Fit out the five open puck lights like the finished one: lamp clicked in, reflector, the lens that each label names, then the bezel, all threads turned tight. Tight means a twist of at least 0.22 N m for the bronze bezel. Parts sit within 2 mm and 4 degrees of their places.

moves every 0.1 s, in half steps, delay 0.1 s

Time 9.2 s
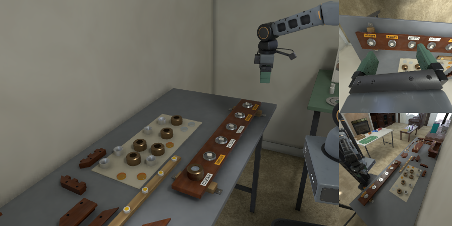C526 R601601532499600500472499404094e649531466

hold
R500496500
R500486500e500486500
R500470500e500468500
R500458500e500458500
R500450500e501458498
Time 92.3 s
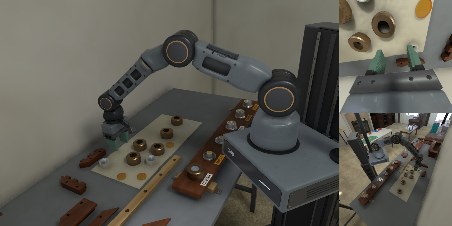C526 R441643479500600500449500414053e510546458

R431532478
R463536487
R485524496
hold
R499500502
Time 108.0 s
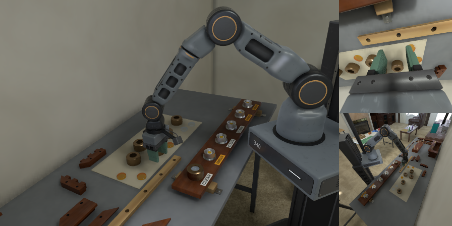C526 R481643457500600500449500414047e538532451

R441540488
R472538494
R491526498
hold
hold
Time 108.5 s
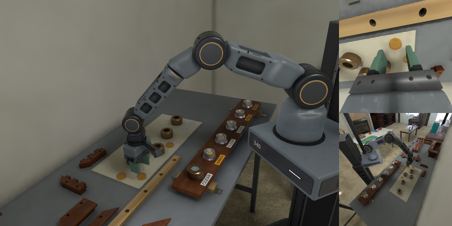C526 R467652453500600500449500414047e530546450

hold
hold
R500516503
R500532503
R502538501
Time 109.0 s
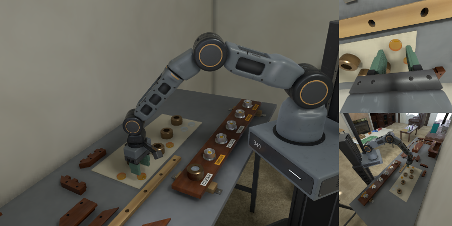C526 R467654454500600500449499414047e530547450

R500534500
R500526500
R500520500500502500484
R500510500
hold
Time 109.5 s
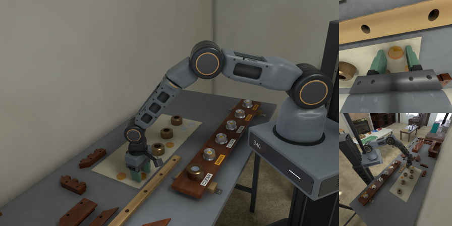C526 R467661454500600500448500414047e528553450

R500500500
hold
hold
hold
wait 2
R500478500
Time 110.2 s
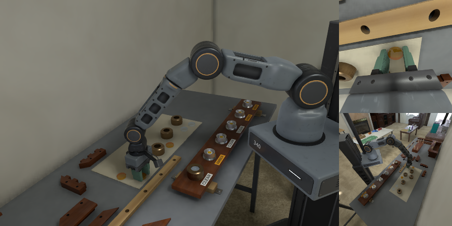C526 R467662454500600500448500414035e528554450

R504450501
R516426505
R534416508
R560422513
R589440518
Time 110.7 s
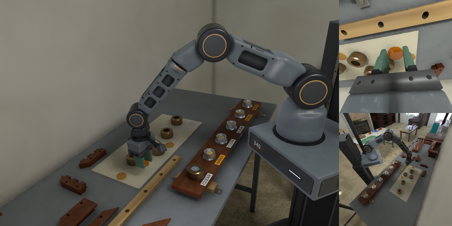C526 R472645455499600500448499414035e533541450

R607466521
R615486525
R616496526
R616498526
R616500526
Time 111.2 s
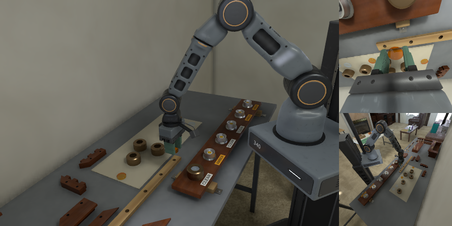C526 R501639462499600500448499414035e548521454

R613500523
R603502520
R588504519
R565508514
R541512509
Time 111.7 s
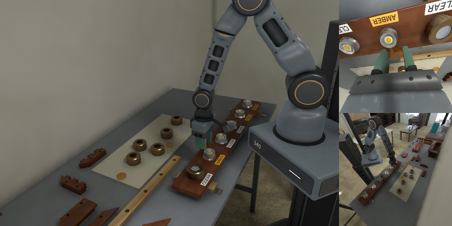C526 R529640468499600500448499415035e560512458

R519508505
hold
R500500500
hold
R498502499
R498510499498498499500
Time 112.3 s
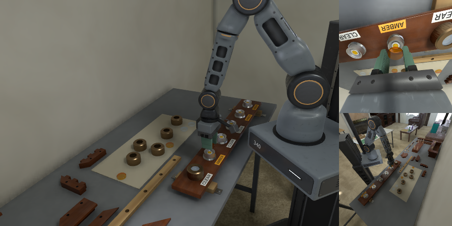C526 R532641468500600500448500415035e560512459

R500518500
R500520500
R500520500
R501516498
R500512500
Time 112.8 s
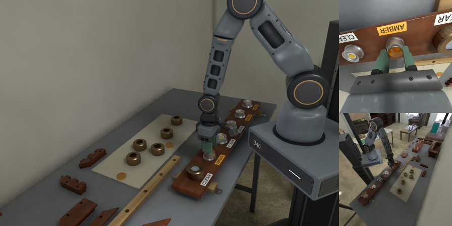C526 R532645468500600499449500414035e557515461

R500508500
R500506500500500500512
hold
hold
hold
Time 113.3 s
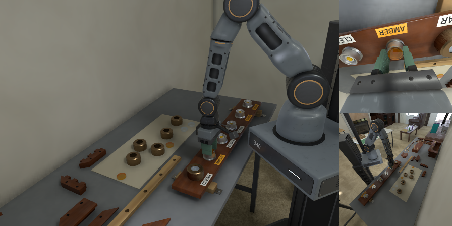C526 R532648468500600499449500414035e555517461

hold
hold
hold
hold
R484482498
R464466495
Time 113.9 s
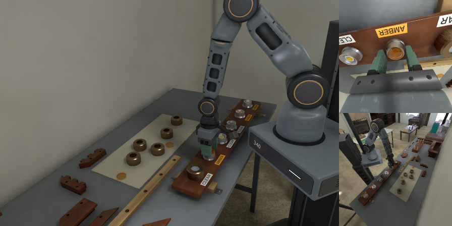C526 R532648468500600499449500414047e555517461

R427470490
R398484485
R378494482
R371498482
R369500481
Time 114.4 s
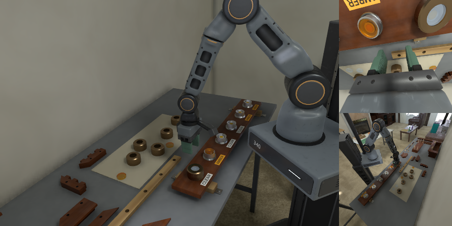C526 R511642465500600499449500414047e551518456

R369502481
R369502481
R371502482500500503500
R369504483
R372510483
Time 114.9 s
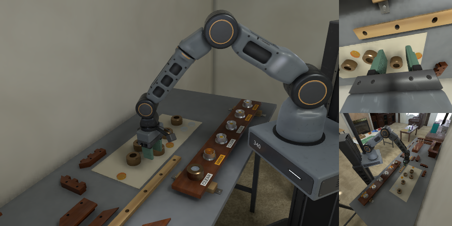C526 R476641460500600499449500414047e537534453

R387524484
R405536486
R439544491
R470544497
R490528500
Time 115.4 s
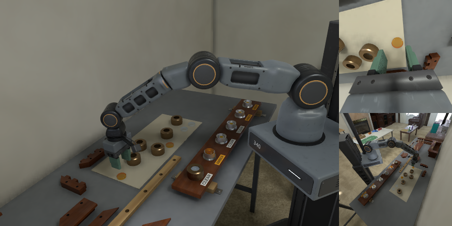C526 R449648455500600499449500414047e525563450

R497512500
hold
hold
R499514502500502500500
R500530503
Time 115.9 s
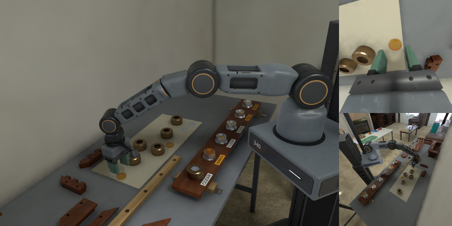C526 R447652455500600499449499414047e525568451

R500540503
R500536500
R500526500
R500516500500500500485
R500510500
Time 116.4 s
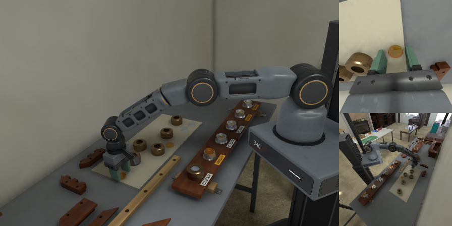C526 R447660456500600499448499414047e524576451

hold
hold
R500500500
hold
hold
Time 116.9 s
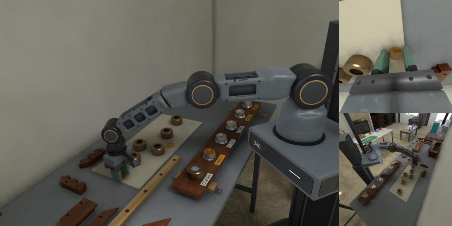C526 R447662456500600499448499414035e524577451

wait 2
R502474501
R505444504
R516414515
R535408529
R562422550
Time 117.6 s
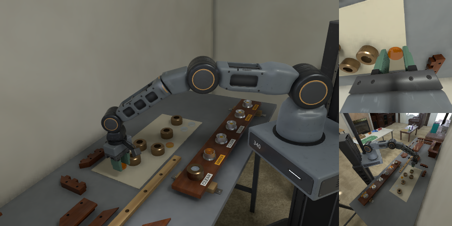C526 R450648458499600499448499414035e525565451

R586446568
R599472578
R601490582
R603500583
R604500582
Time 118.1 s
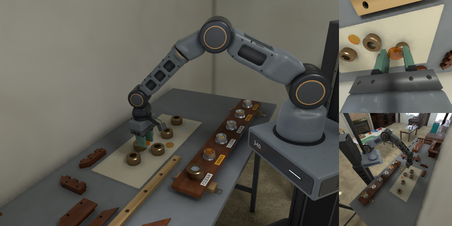C526 R474639477499600499448499414035e536537460

R604500582
R603500583
R603500583
R603500583
R603500583
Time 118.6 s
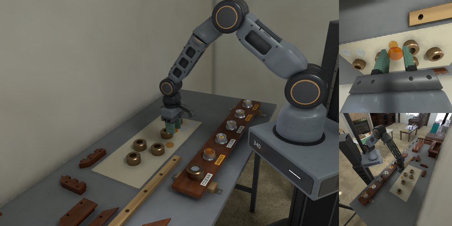C526 R502639499499600499448499415035e549526472

R603500583
R601500582
R601500582
R603500583
R601500585
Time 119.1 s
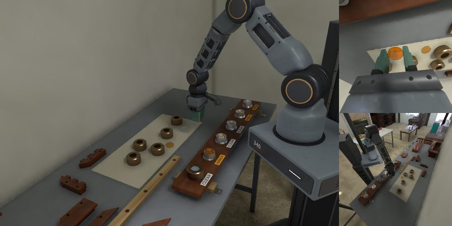C526 R529639522499600499448499415035e563521484

R601502585
R603502583
R604502584
R603500586
R601500585
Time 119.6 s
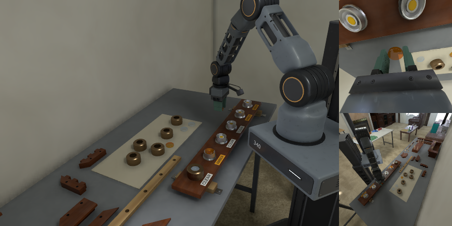C526 R557639544499600499448499415035e578522496

R601502585
R603502586
R603502583
R595502577
R583504569
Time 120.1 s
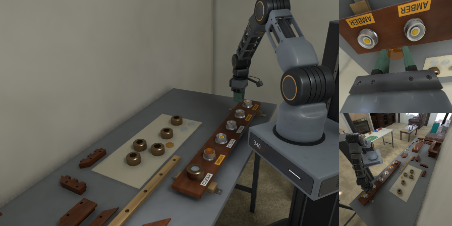C526 R584639566499600499448499414035e592529506

R561508552
R540512533
R519510517
hold
hold
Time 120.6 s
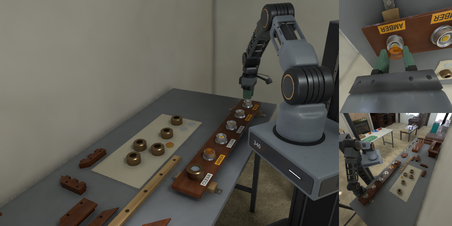C526 R596641576499600500448499414035e600536512

hold
hold
R499508502
R499518502500498500500
R499522502
R500520500
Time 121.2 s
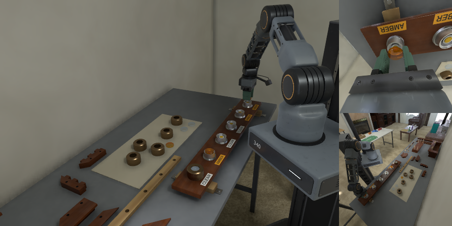C526 R596643576499600500449499414035e599537513

R500514500
R500512500
R500508500
R500506500500500500512
hold
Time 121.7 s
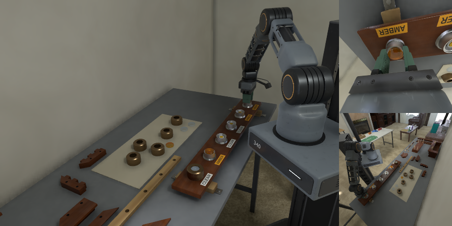C526 R596647576499600500449499414035e599540514

hold
hold
hold
hold
hold
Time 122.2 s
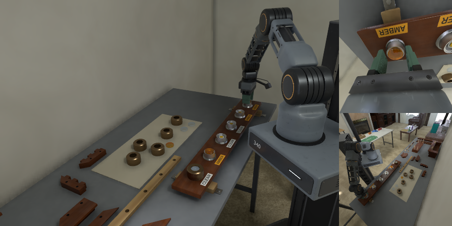C526 R596647576499600500449499414047e599540515

hold
R486482495
R468468489
R437472477500502500500
R410484466
R391494462498504499500
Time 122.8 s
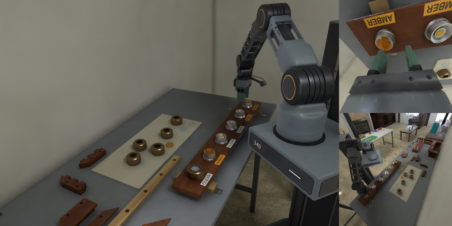C526 R586642573499600500448500414047e596536512

R385498460
R383498459500504500500
R383500459500504503500
R383500459499504502500
R383502459500504500500
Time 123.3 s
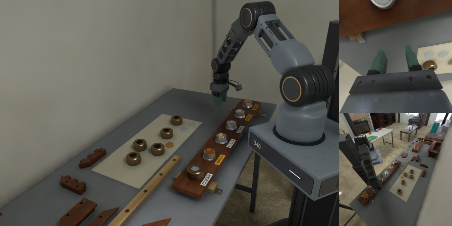C526 R555642561499600500445499416047e580533506

R383504459500504500500
R388510460499504502500
R401524465
R419538471500502500500
R451542482
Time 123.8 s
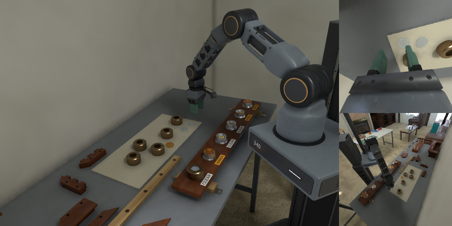C526 R526645551500600499443499418047e564538501

R478538493
R494522498
hold
hold
hold
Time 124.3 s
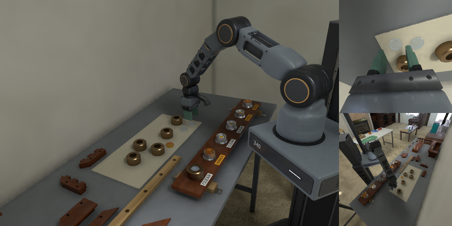C526 R521652549500600499442499418047e559544501

hold
hold
R500518500
R500534500
R500538500
R500534500502500501500
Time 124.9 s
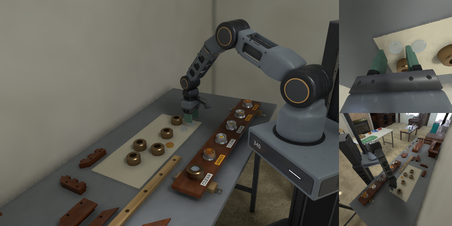C526 R521656549500600499442499418047e558547502

R500526500
R501518498500500500485
R500508500
R500504500
R500502500
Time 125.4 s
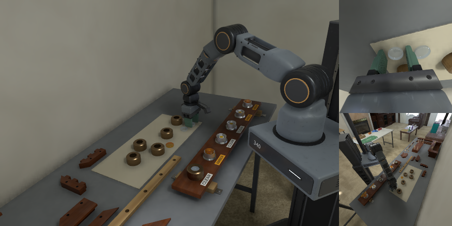C526 R521662549500600500442499418046e557551504

hold
hold
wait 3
R500478500
R501452498
R510428493
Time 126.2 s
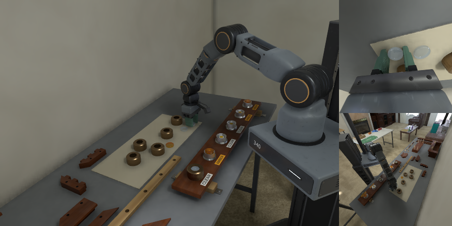C526 R521660549500600500442500418035e557550503

R524418485500498500500
R549424472500496500500
R572440455500496500500
R588464444498496499500
R596484440498494499500
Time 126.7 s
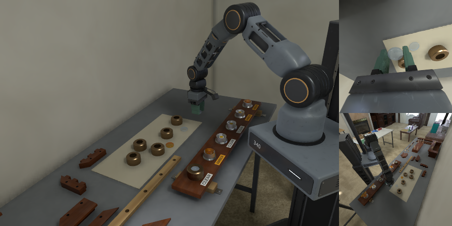C526 R531641543499600500444500417035e565530496

R599496440498494499500
R596500440500494500500
R585502444500496500500
R572504455
R553508467498498499500
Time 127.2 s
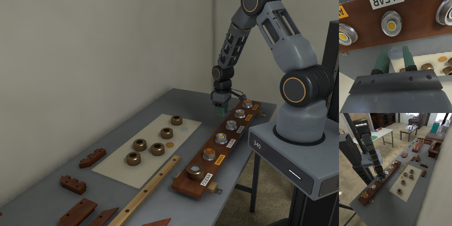C526 R556640527499600500448500415035e578517490

R534510478
R516508489
hold
hold
hold
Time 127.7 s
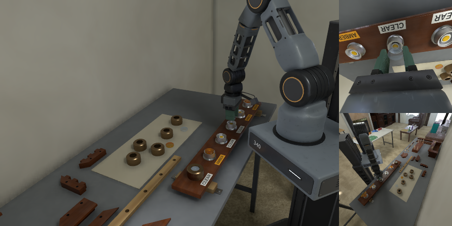C526 R564641522499600500449499414035e581516489

R500508500
R500518500
R500522500
R500520500
R500514500
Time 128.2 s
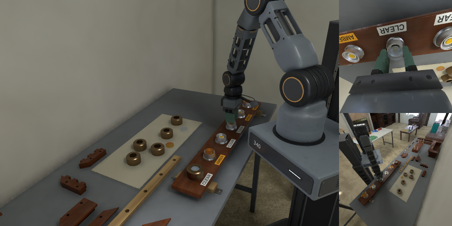C526 R564645522499600499449499414035e580518492

R500512500
R500508500
R500504500500500500512
R500502500
hold
hold
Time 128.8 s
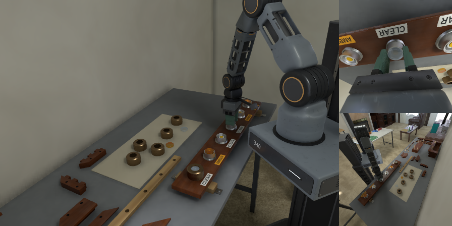C526 R564648522499600499449499414035e579520494

hold
hold
hold
hold
R485482496500498500500
R463466492500494500500
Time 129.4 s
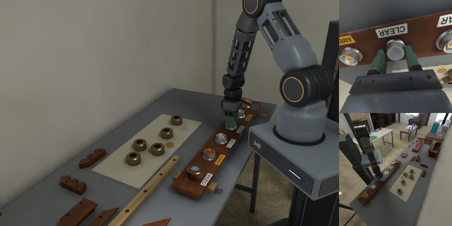C526 R564648522500600499449499414047e579520494

R428470483500484500500
R397484477500474500500
R378494472500468500500
R372498470500466500500
R370500469500464500500
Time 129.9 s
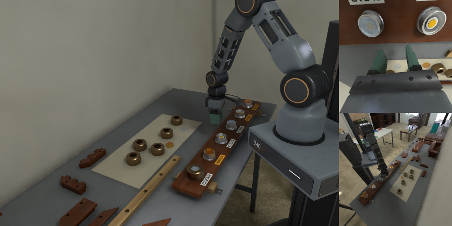C526 R543642517500600500464500407047e569518486

R369502468499464502500
R369504468499464502500
R372510470500464503500
R385522473500468503500
R403536476499474502500
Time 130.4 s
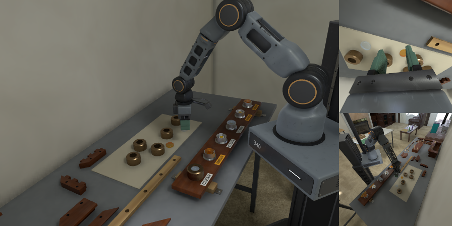C526 R508642509500600500497500400047e552527479

R437544484500484500500
R470544493
R491526498
R497510500499500502500
hold
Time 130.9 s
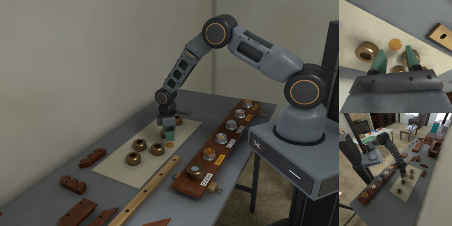C526 R494652505500600500510500401047e542539478

hold
R502516501
R502532501
R500538500
R500534500
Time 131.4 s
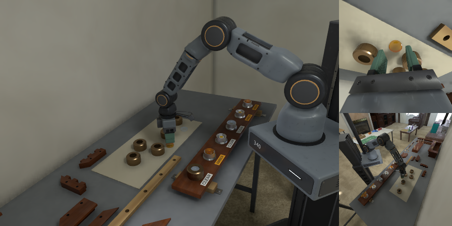C526 R493655505500600499510499401047e541541479

R500528500
R500518500500500500485
R500510500
hold
hold
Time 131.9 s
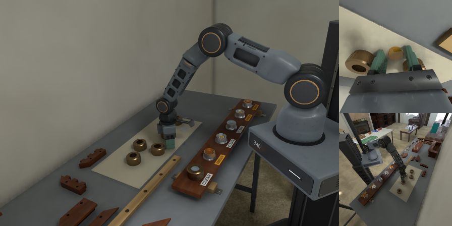C526 R493662505500600499510499401047e539546480

hold
hold
hold
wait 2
R500476500
R502448501
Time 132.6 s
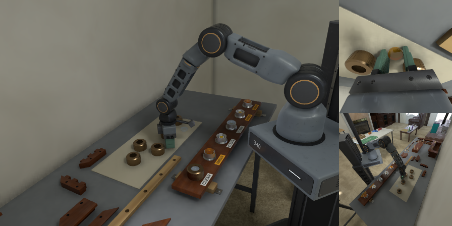C526 R493662505500600499510499401035e539546480

R514420508502504501500
R532410517500510500500
R561422532500518500500
R587446544500522500500
R602470550500524500500
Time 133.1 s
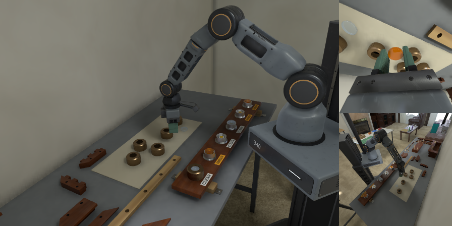C526 R501643509499600500503500400035e549530479

R607488554498524499500
R610498556498524499500
R610500556501524498500
R612500555501524498500
R612500555501524498500
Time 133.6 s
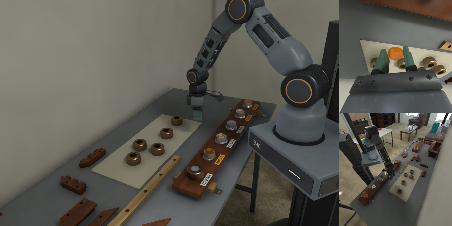C526 R530639524499600499480499402035e565522486

R610502556500524500500
R610502556500524500500
R612502555500524497500
R609500555500524497500
R600502551501520498500
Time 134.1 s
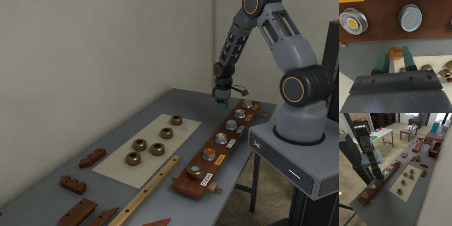C526 R560639538499600499459499409035e580520495

R586506545501514498500
R563510533
R540512523500502500500
R520510510
hold
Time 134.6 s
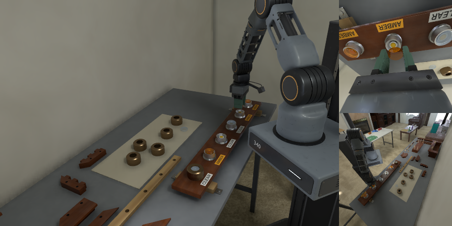C526 R580641549499600499449499414035e591523501

R500500500501500498500
hold
hold
R497508500
R497518500
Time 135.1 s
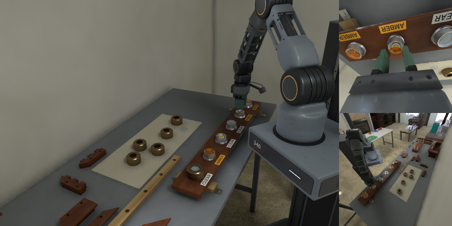C526 R581641549500600500449500414035e591523501

R498522499
R500520500
R500516500
R500512500
R500508500
